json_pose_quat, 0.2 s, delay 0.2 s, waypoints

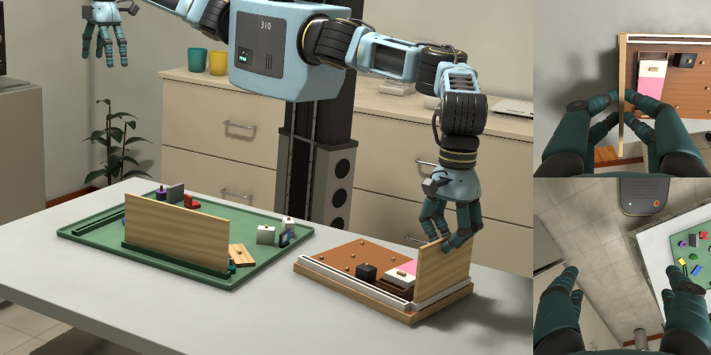R 431 -197 294, 0 0 -100, 0 100 0, 112, tips 19 -66 131, 19 66 131, -19 66 131, -19 -66 131. L 272 732 120, 0 3 -100, 11 -99 -3, 0, tips 18 7 130, 19 -8 130, -19 -9 130, -19 7 130. Base. Camera 1240 1401 577, -61 -73 -31, -78 63 6
{"right": {"position": [0.431, -0.197, 0.294], "rotation": [0.001, 0.000, -1.000, 0.000], "gripper": 0.112, "thumb": [0.019, -0.066, 0.131], "index": [0.019, 0.066, 0.131], "middle": [-0.019, 0.066, 0.131], "ring": [-0.019, -0.066, 0.131]}, "left": {"position": [0.272, 0.732, 0.120], "rotation": [0.016, -0.998, -0.057, -0.002], "gripper": 0.000, "thumb": [0.018, 0.007, 0.130], "index": [0.019, -0.008, 0.130], "middle": [-0.019, -0.009, 0.130], "ring": [-0.019, 0.007, 0.130]}, "base": [0.000, 0.000, 0.000]}

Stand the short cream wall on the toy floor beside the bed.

{"right": {"position": [0.432, -0.195, 0.295]}, "left": {"position": [0.273, 0.733, 0.120], "rotation": [0.014, -0.998, -0.057, 0.000], "gripper": 0.006, "thumb": [0.018, 0.012, 0.130], "index": [0.019, -0.013, 0.130], "middle": [-0.019, -0.013, 0.130], "ring": [-0.019, 0.011, 0.131]}}
